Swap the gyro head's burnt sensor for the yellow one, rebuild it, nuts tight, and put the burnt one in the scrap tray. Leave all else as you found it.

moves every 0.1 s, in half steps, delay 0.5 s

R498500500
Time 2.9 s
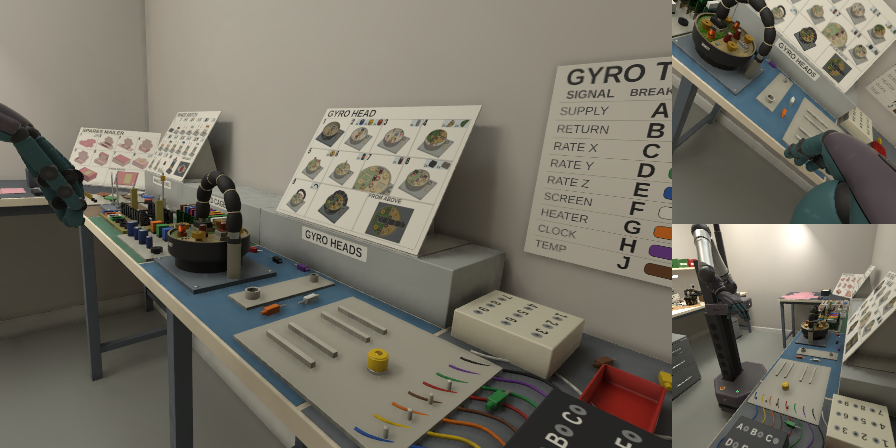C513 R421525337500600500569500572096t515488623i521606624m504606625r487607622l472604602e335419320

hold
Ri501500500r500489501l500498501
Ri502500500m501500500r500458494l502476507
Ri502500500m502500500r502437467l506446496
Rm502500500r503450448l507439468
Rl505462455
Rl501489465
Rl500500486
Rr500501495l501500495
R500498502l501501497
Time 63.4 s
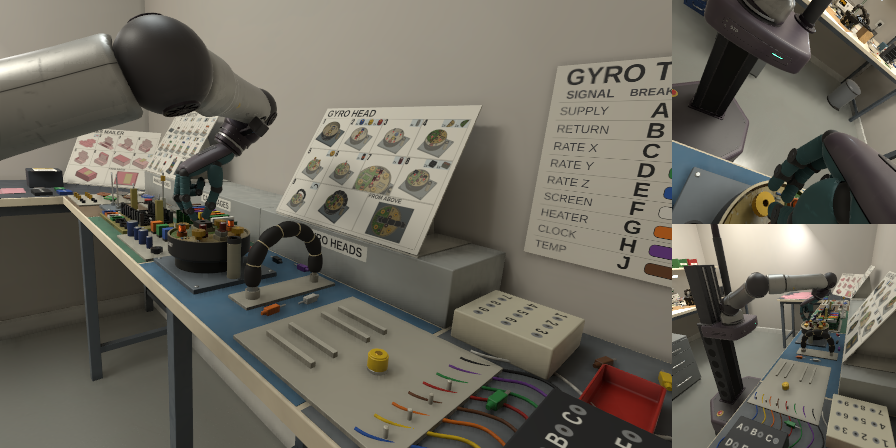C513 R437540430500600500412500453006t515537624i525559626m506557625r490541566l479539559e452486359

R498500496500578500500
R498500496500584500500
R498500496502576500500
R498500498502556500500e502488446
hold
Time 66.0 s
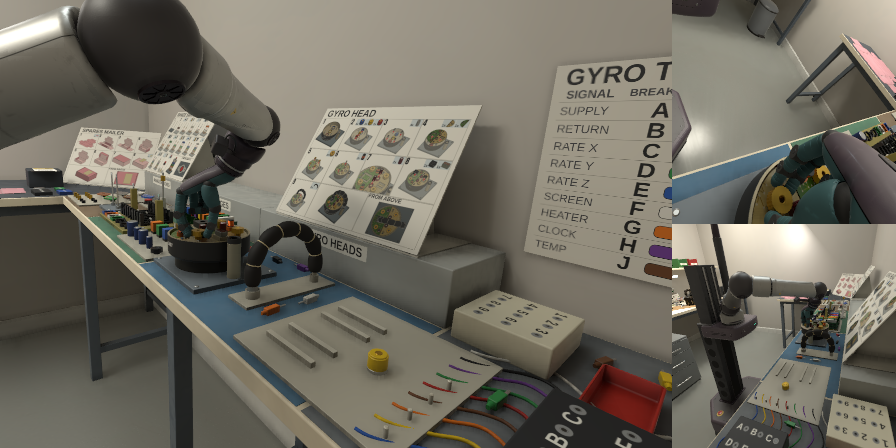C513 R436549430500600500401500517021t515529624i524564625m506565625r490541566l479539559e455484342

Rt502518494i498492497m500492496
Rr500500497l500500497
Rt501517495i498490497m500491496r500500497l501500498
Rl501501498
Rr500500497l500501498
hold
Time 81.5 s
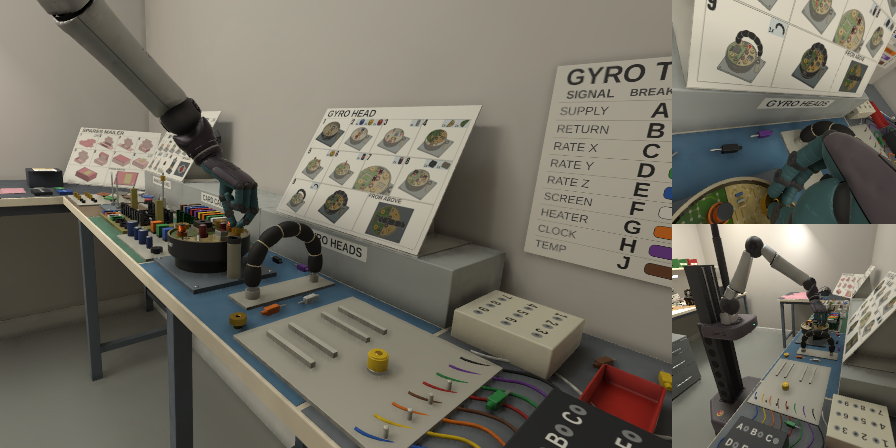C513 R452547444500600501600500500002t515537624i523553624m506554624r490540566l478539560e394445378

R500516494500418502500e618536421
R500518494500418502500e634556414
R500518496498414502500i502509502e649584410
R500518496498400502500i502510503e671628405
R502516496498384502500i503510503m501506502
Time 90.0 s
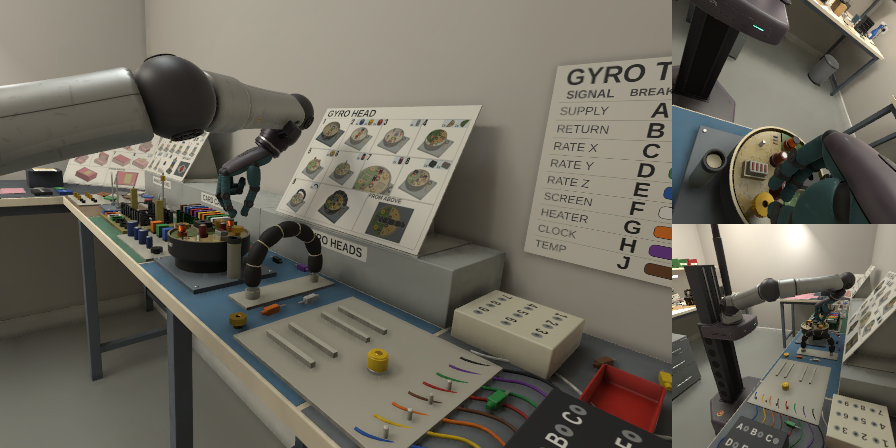C513 R453540444500600500405500468006t515538624i524561627m507558626r490540566l478539560e449492374

R500508494500614500500e540476379
R500504494502634500500e536462357
R498498494502640500500
R496496496502640502500
R496496496504640502500
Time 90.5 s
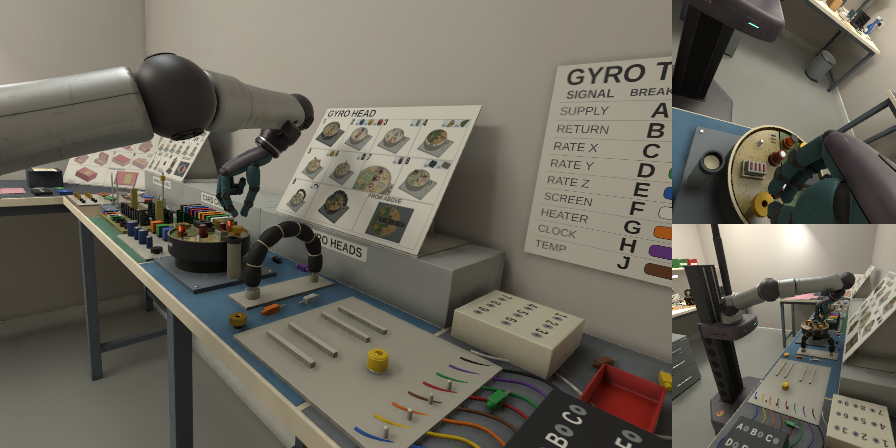C513 R453541444500600500403500477004t515537624i524556625m506557626r490540566l478539560e449492373

R496498496504640500500
R494500496502640500500
R494502498502640498500
R496500498502628498500
R498496500504608498500
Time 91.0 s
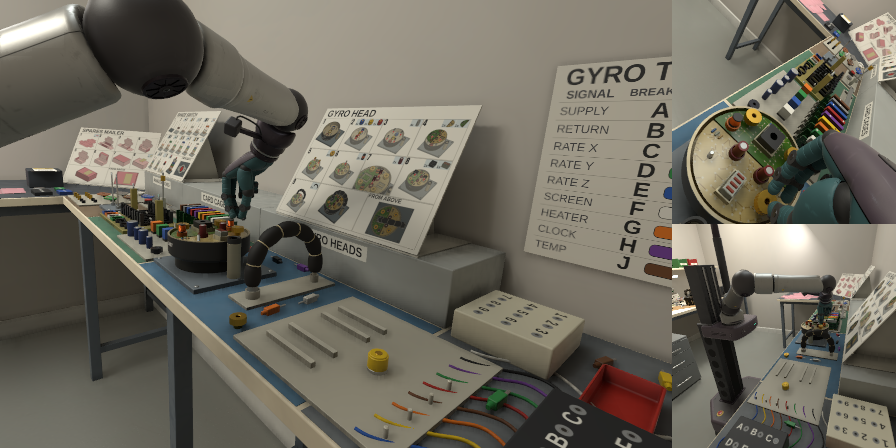C513 R453542444500600498427501568004t515537624i524556625m506557626r490540566l478539560e454482346

R500492498504590498500e354418576
R500492498504580498500e370444576
R498492500502578498500e380462576
R498492500502576498500e394476573
R498492500500576498500e410490567
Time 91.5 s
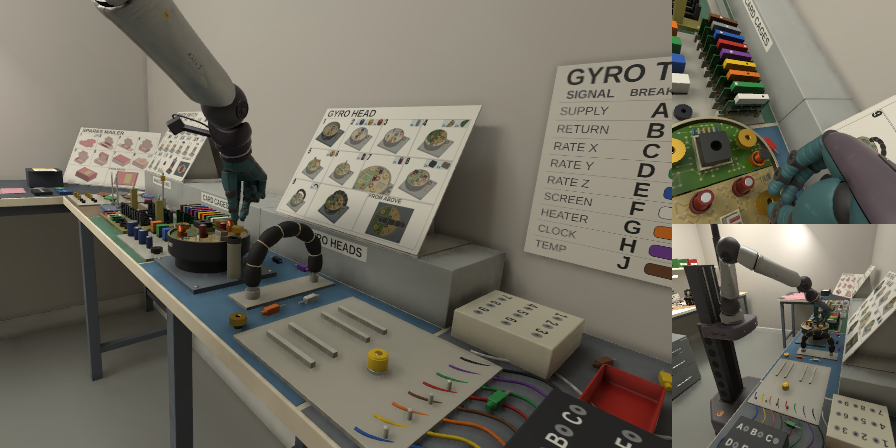C513 R452543443499600498519502598004t515537624i524556625m506557626r490540566l478539560e431451340

R500492500500584496500e428500564
R500494502500602496500
R500496502500620496500
R500496502500632498500
R500496502500636498500
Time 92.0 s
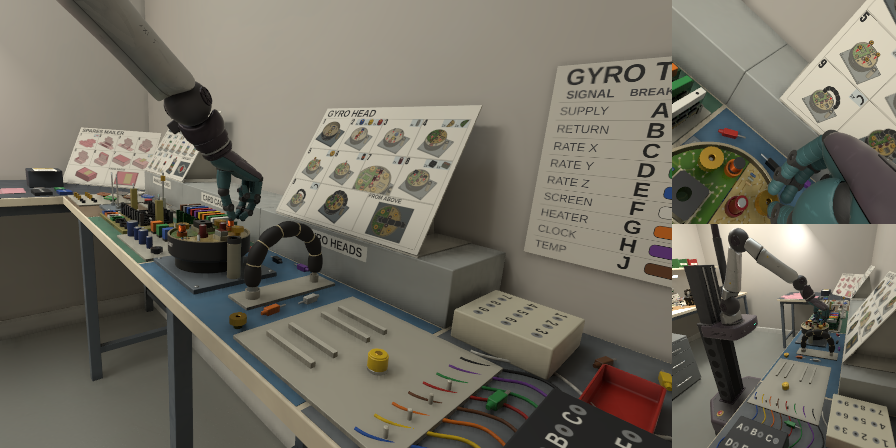C513 R451542444498600500571501570004t515537624i524556625m506557626r490540566l478539560e404439357

R500498502498638498500
R498500500498640498500
R498506500498640500500
R498514500498640500500e549598591
R500524500498638502500
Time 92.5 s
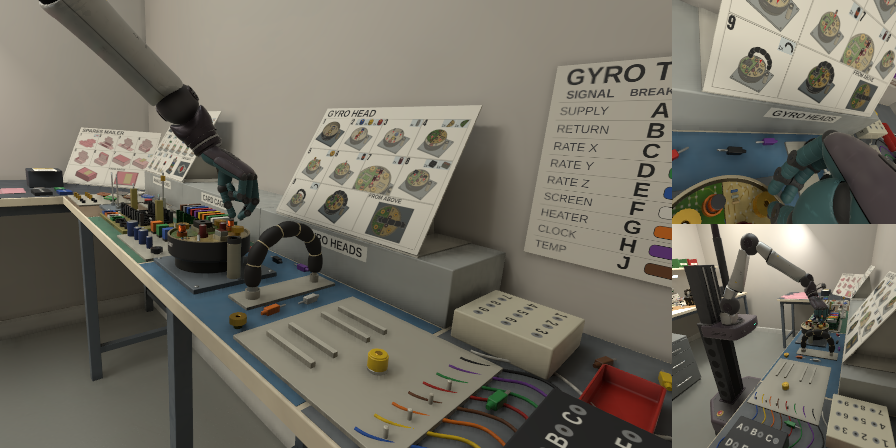C513 R452542444499600501600501495004t515537624i524556625m506557626r490540566l478539560e392441372

R502530498498610502500
R500526496500528502500
R496518496500442502500
R494512498500384502500
R496512498500364500500
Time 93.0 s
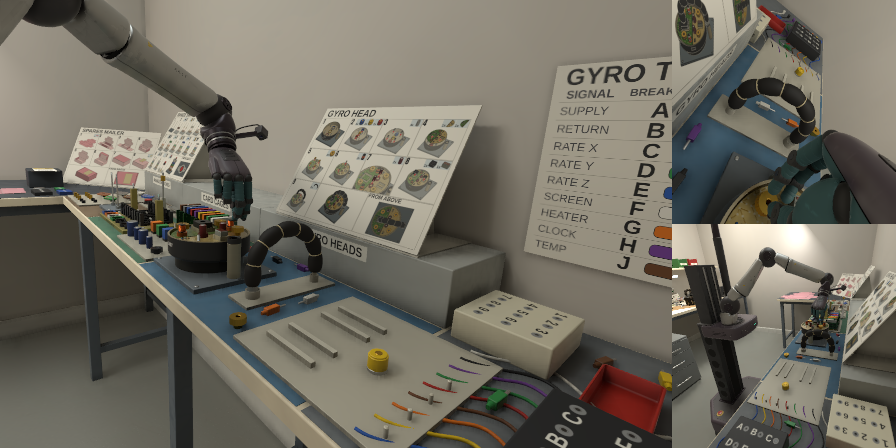C513 R452543445501600501546500411004t515537624i524556625m506557626r490540566l478539560e395457394

R496512498500360500500i500502501m501502501e464418421
R494510498500358500500i500503502m501503501e479422411
R494510496498358500500
R494512496498358500500i501504502m500504502
R496512494498358500500i502505502m500503502e523454407
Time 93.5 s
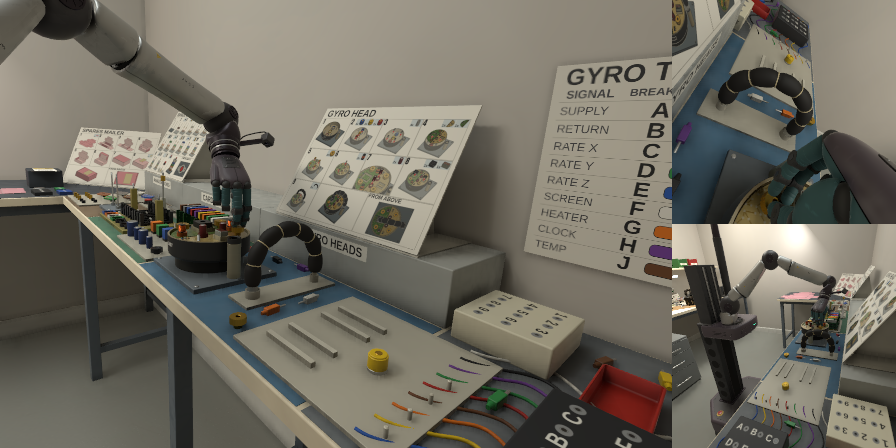C513 R452546444500600500554500416002t515537624i524555624m506555624r490540566l478539560e397461397

R496512494498364502500i502506502m500503502e543468411
R496514492498382502500e558482422
R496514494498402500500i502507502e568494434
R498514494500414500500e584506436
R498516494498418502500i502507502e602518429
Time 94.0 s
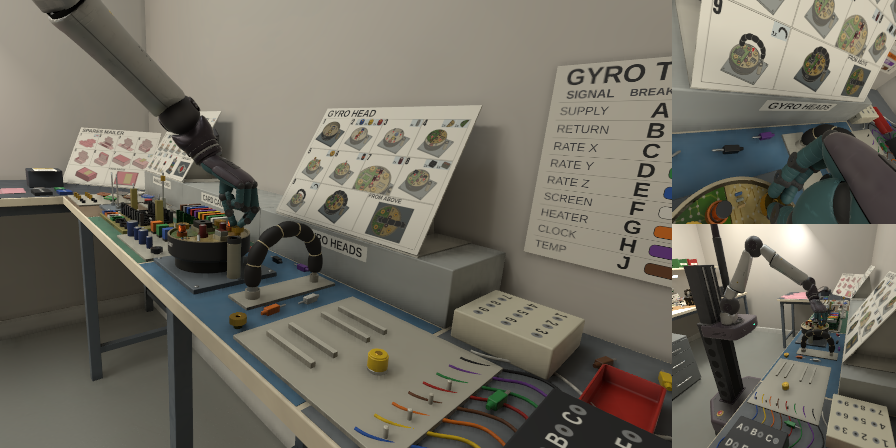C513 R452546444500600501600500504003t515537625i523553625m506556625r490540566l478539560e392444378

R498516494498418502500e620536422
R498516494498416502500e638556414
R498518494498410502500i502507502e659588403
R500516494498394502500i502508502e679632401
R502516494500378502500e678670419
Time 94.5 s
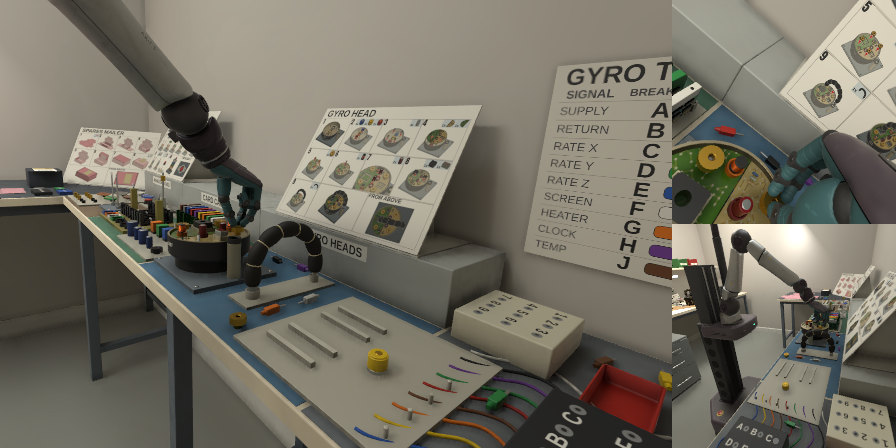C513 R452546444500600500566500575003t515537624i523555625m506556625r490540566l478539560e403439360

R502514494500366504500e655688459
R504514496500362504500i502508503m500503502
R502514496500358502500
R500514498500358502500i502507502
R500514498498358500500
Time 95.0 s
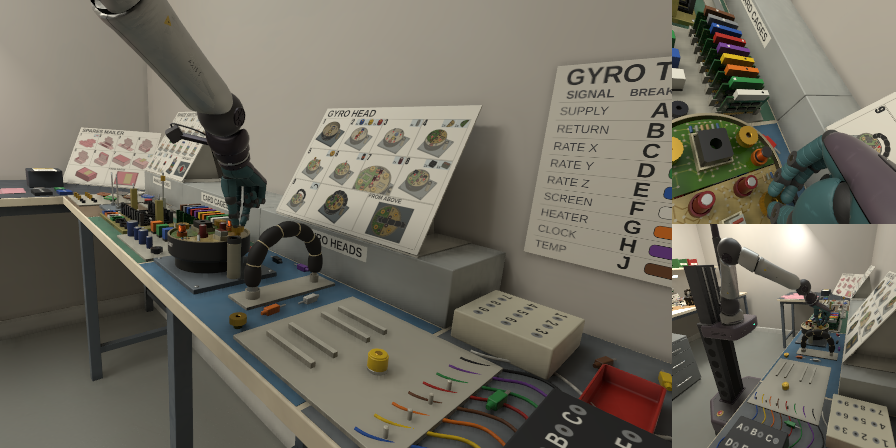C513 R452546444501600499504501600003t515537624i523555625m506556625r490540566l478539560e432452341

R500514500498358500500
R498514498498358498500m500502501e470556653
R498506498498372500500
R498480498498414500500
R500460498i502505501m500501500
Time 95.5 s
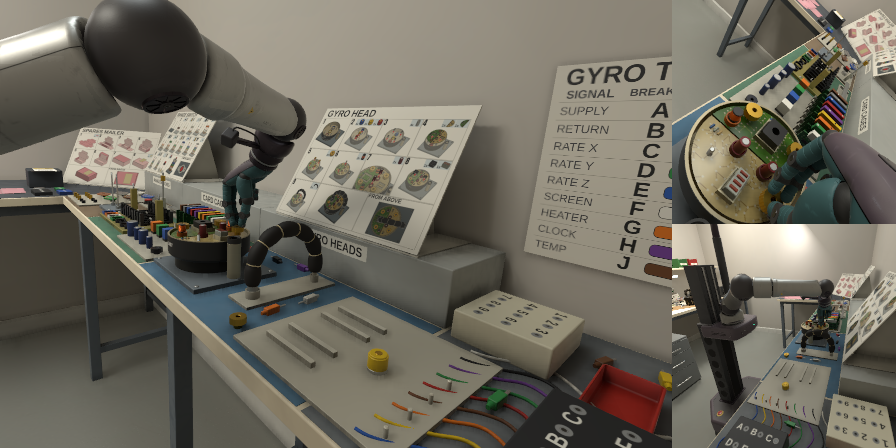C513 R453546444500600501417499555004t515537624i524557626m506557626r490540566l478539560e456486344

R498458496i500501500
Ri499495499m500498499
Ri498495499
Ri499496499
hold
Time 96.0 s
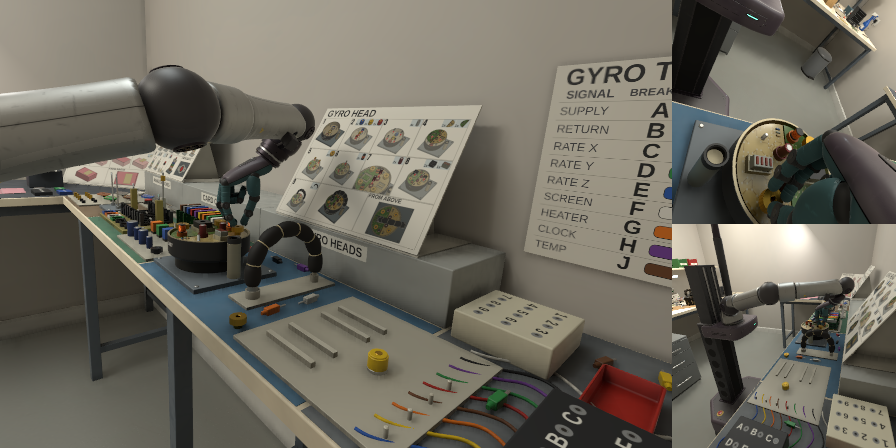C513 R453545444499600501404499471007t515538624i525562627m506558627r490540566l478539560e451496372

R500500498500514498500
R500504496500556498500
R502508496500598498500e539486401
R502506492500628500500e542474365
R500502494502638500500e528458353
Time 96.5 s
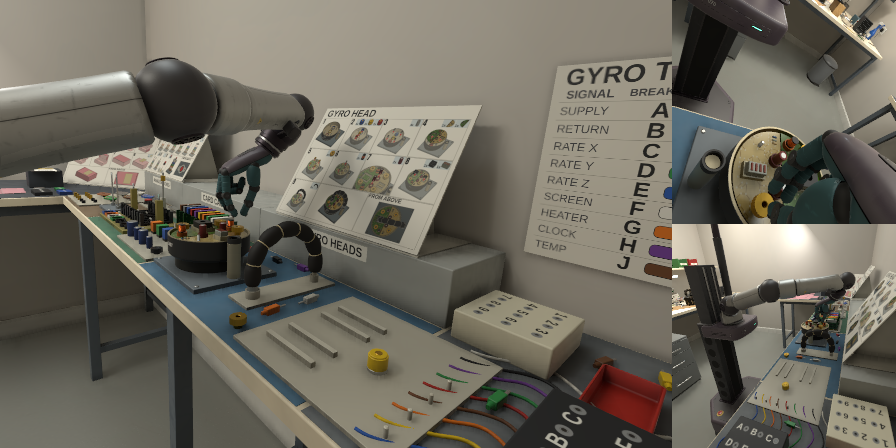C513 R453540444499600500405500469004t515538624i524557626m506557625r490540566l478539560e449493374

R498498494502640500500
R496498496502640500500
R496498496504640500500
R496498498504640500500
R494500498504638500500
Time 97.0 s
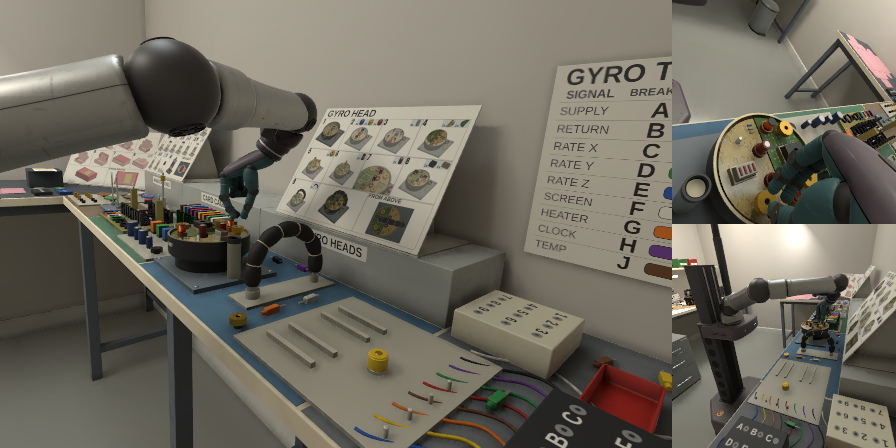C513 R453542444501600499403501525004t515538624i524557625m506557625r490540566l478539560e454491360

R494502498504632500500
R496500498504614498500
R500496498504598498500
R500492498502588498500e356424584
R500492500502584498500e374450580
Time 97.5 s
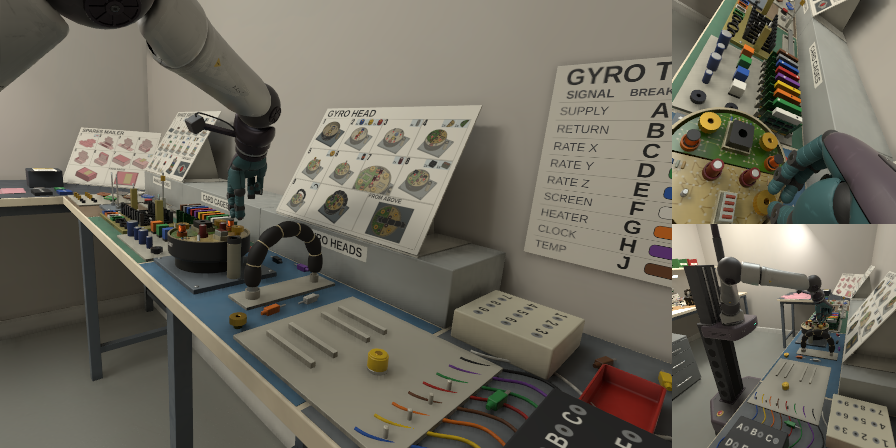C513 R452541443500600498473502596004t515538624i524557625m506557625r490540566l478539560e448470336

R498492500502584496500e390468575
R500492500502584496500
R500492500500594496500
R502494502500612498500
R500496502500628496500
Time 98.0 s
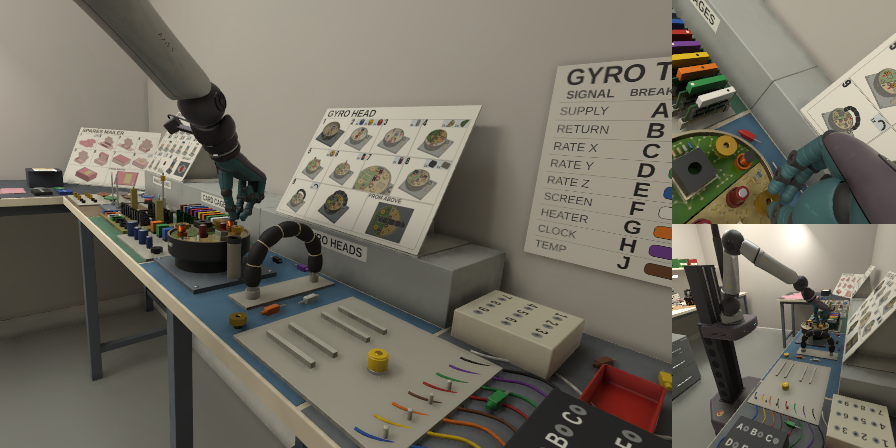C513 R452542443499600499550502586004t515538624i524557625m506557625r490540566l478539560e416442348

R500496502500636496500
R498496502500638496500
R500498502498640498500
R498502500498640500500
R500508500498640500500
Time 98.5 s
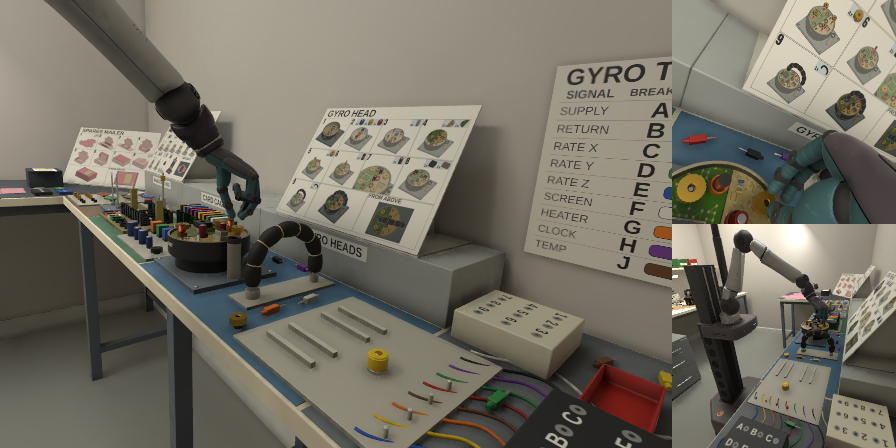C513 R452542444498600500595502532004t515538624i524557625m506557625r490540566l478539560e397439364

R498516500498638500500
R500526498498638500500
R500530498498596500500
R500526498500510502500e514520512
R498516496500428502500e477460475
